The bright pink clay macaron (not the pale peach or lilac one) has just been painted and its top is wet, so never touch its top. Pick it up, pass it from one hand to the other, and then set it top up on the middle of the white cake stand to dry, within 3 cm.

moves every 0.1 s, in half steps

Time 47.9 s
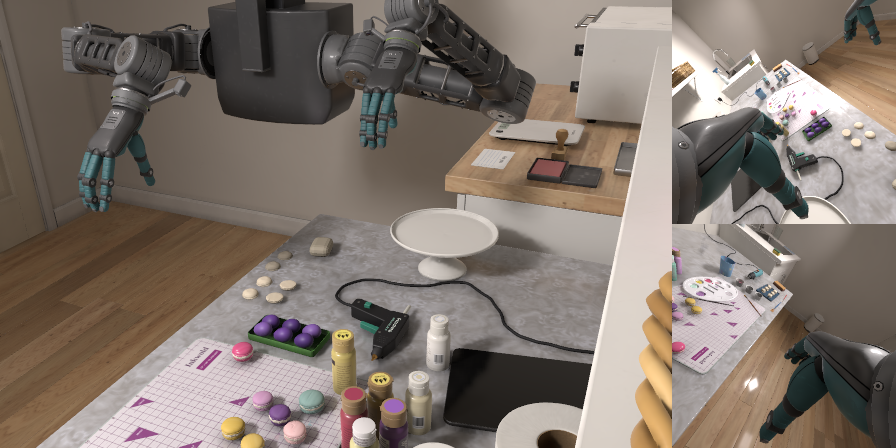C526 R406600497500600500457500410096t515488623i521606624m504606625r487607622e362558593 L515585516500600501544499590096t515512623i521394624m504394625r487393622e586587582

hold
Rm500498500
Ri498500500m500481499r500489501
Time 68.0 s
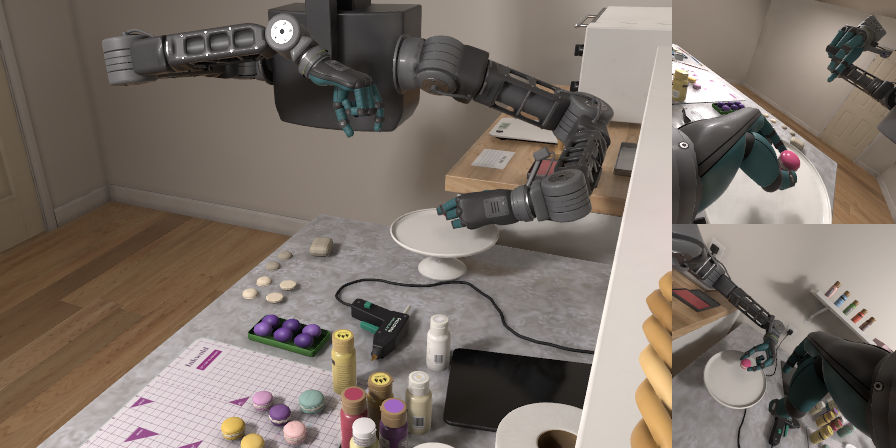C526 R507588537521596480584472453029t515516624i515577625m506543574r490540566e389561578 L549629527459548578590508543018t514477624i515434625m506455563r490456556e626601580

hold
hold
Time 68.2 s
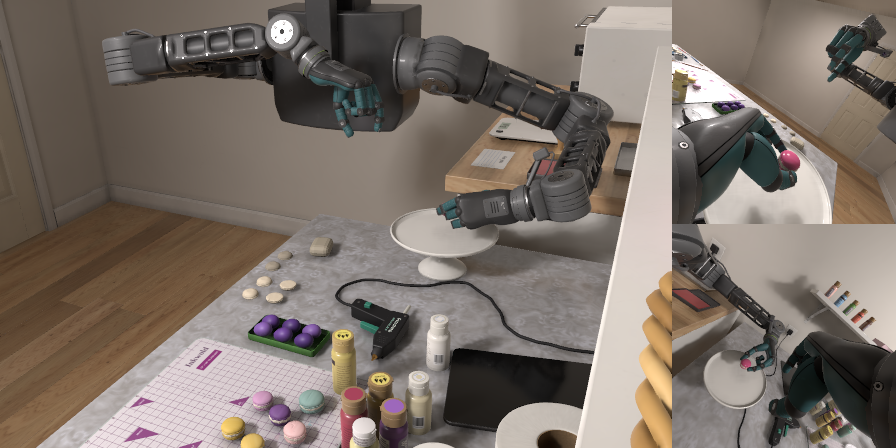C526 R507588537521596480584472453029t515516624i515577625m506543574r490540566e389561578 L548629527459548577590508543018t514477624i515434625m506455563r490456556e626601580

L495514496
L489528493
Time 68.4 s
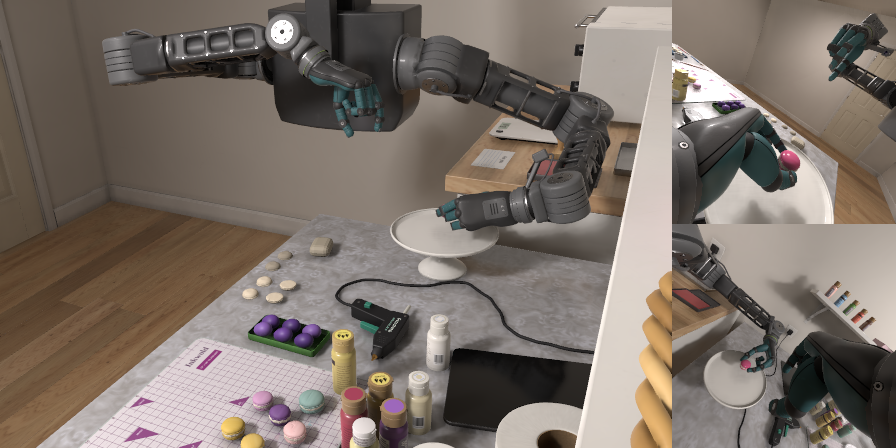C526 R507588537521596480584472453029t515516624i515577625m506543574r490540566e389561578 L548629527459548577590508543018t514477624i515434625m506455563r490456556e626601579

L486534492
L490530495
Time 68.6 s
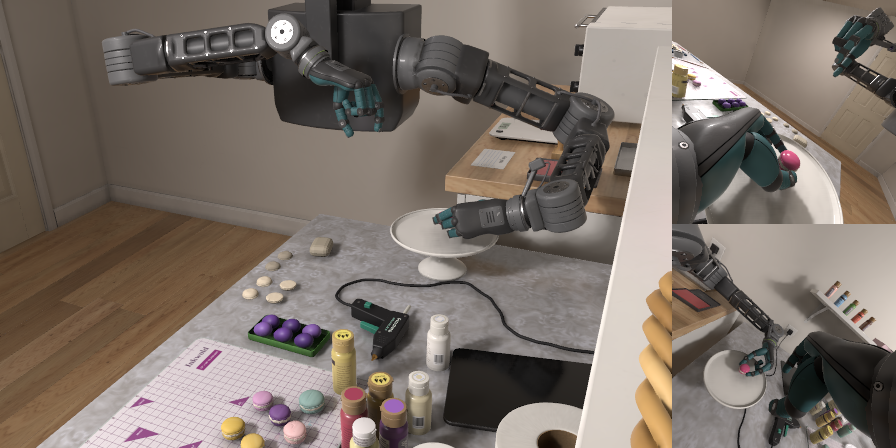C526 R507588537521596480584472453029t515516624i515577625m506543574r490540566e389561578 L546634526459548578590508543018t514477624i515434625m506455563r490456556e626601577

L496526498
L500522500
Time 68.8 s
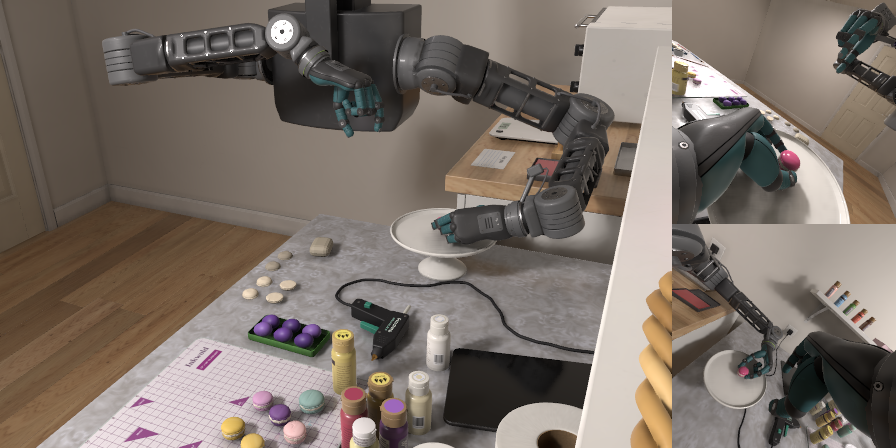C526 R507588537521596480584472453029t515516624i515577625m506543574r490540566e389561578 L546636526459548578590508543018t514477624i515434625m506455563r490456556e625602577

L500518500
L500514500
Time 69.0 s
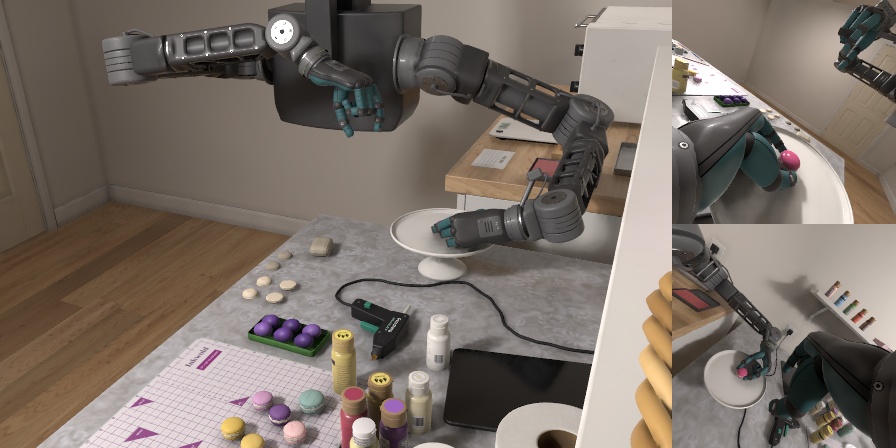C526 R507588537521596480584472453029t515516624i515577625m506543574r490540566e389561578 L546638526459548578590508543018t514477624i515434625m506455563r490456555e625602577

hold
hold
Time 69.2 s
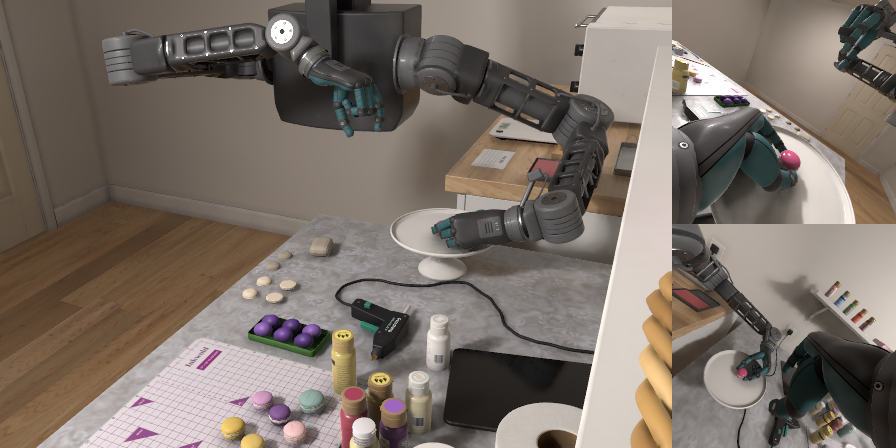C526 R507588537521596480584472453029t515516624i515577625m506543574r490540566e389561578 L546638526459548577590509543018t515478624i515434625m506455563r490457555e625602576

hold
L500504500t500495499i501505499
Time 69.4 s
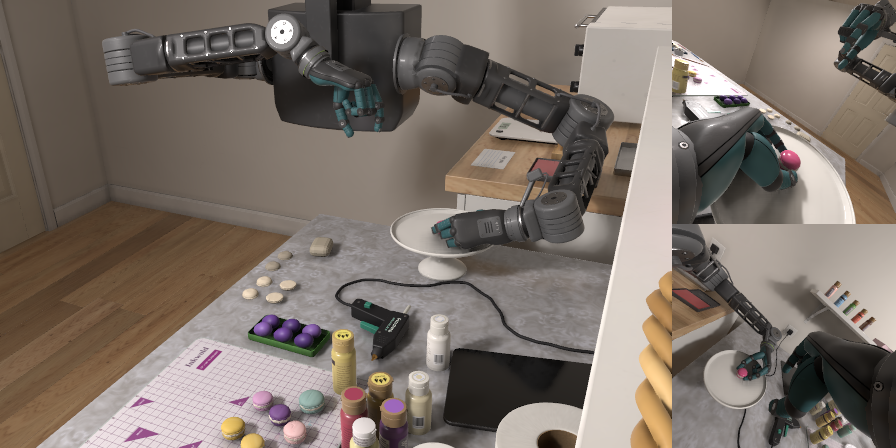C526 R507588537521596480584472453029t515516624i515577625m506543574r490540566e389561578 L546638526459548577590509542018t515478624i515434625m506455563r490457555e625602576

L500502500t499500500i500501500
Lt500502500i500498500
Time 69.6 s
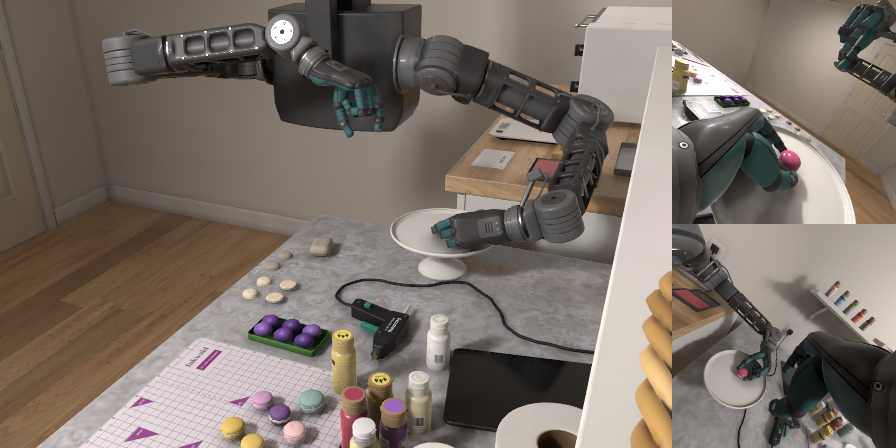C526 R507588537521596480584472453029t515516624i515577625m506543574r490540566e389561578 L546638526459549577590509543019t515479624i515433625m506455563r490457555e625602576

Lt500504500i500496500
Lt500510500i500487500m500501503r500501502
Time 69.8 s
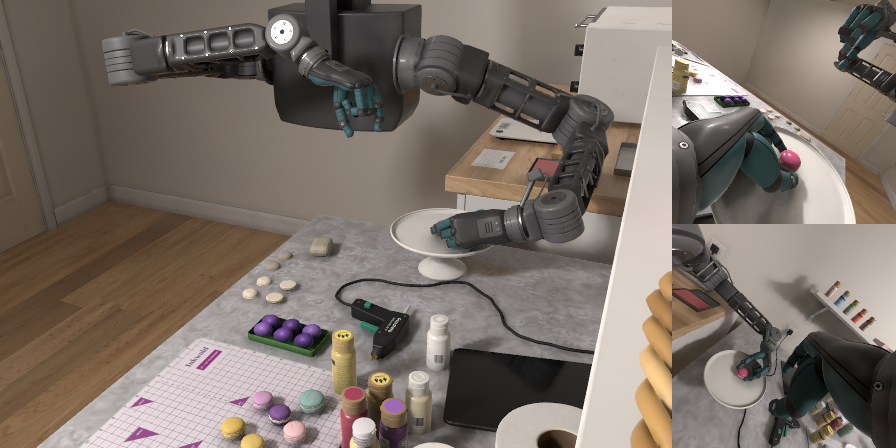C526 R507588537521596480584472453029t515516624i515577625m506543574r490540566e389561578 L546638526459548577590509543021t515480624i515432625m506455563r490457555e625602576

L500500500t500513500i500486500m500501506r500504504
L503498493t499512500i500491500m500500506r500502506
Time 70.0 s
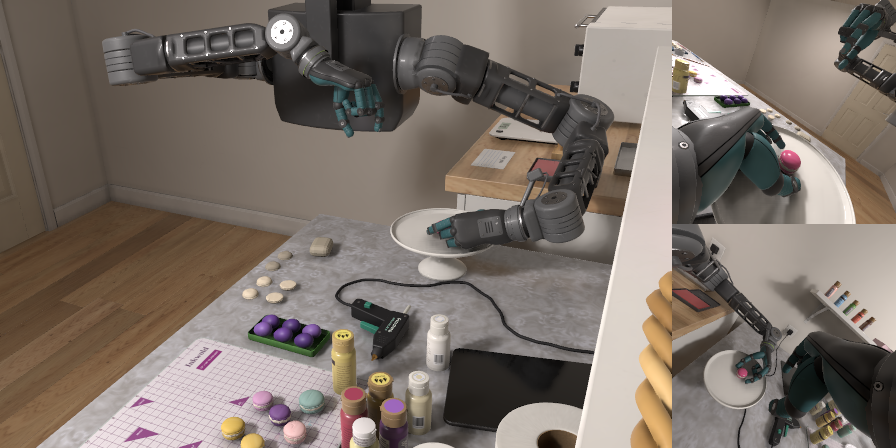C526 R507588537521596480584472453029t515516624i515577625m506543574r490540566e389561578 L546638526459548577590509543036t516489624i515420625m506456567r490460558e625602576

L505494485i500497500m500500506r500502508
L509484476500500500500m500500505r500500510e500486481
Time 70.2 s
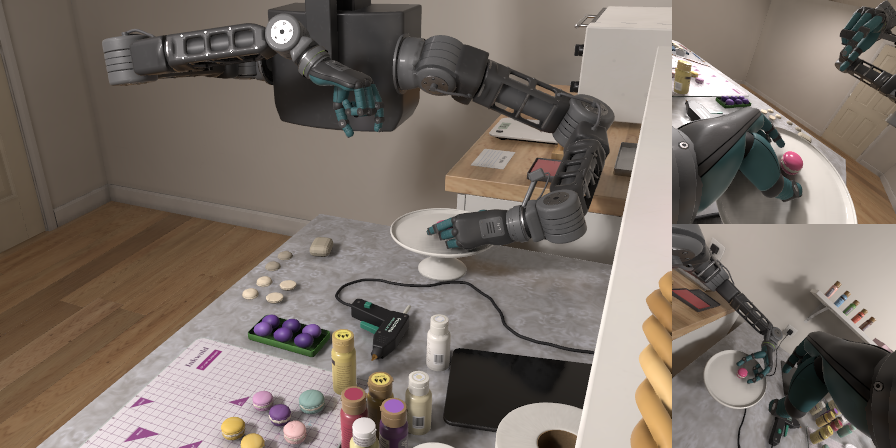C526 R507588537521596480584472453029t515516624i515577625m506543574r490540566e389561578 L547637524459548577590508543041t515494624i515419625m506456571r490460563e625602575

L513474468t500496500m500500504r500500508e501478476
L516454462t500494500r500499502
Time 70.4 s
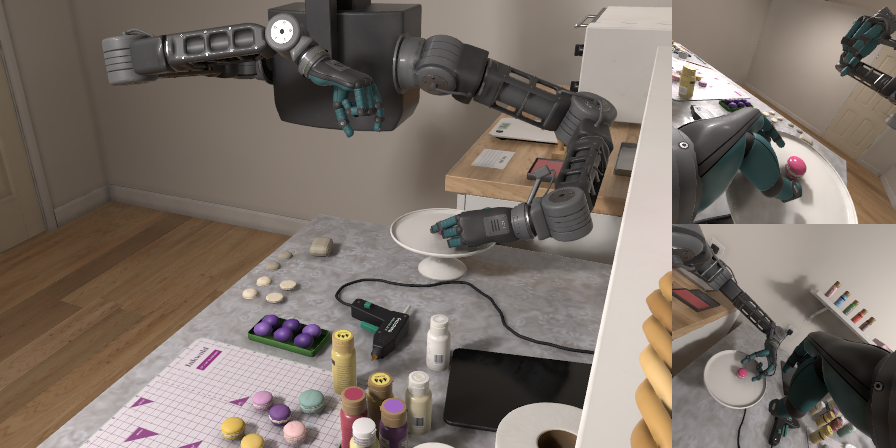C526 R507588537521596480584472453029t515516624i515577625m506543574r490540566e389561578 L548634521459548577590508543039t515492624i515419625m506456573r490460569e625600573

L517438459r500500498
L515434463m500500501
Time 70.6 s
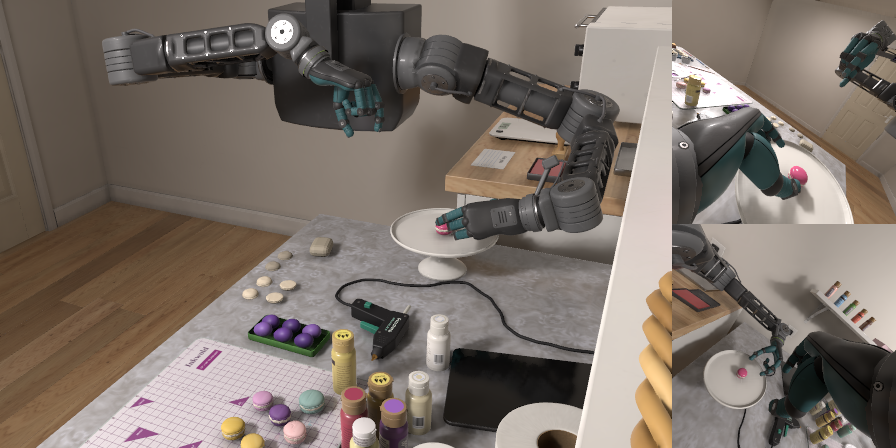C526 R507588537521596480584472453029t515516624i515577625m506543574r490540566e389561578 L550628517459548577590508543036t515489624i515419625m506456574r490460567e625598570

L512446469
L506468482
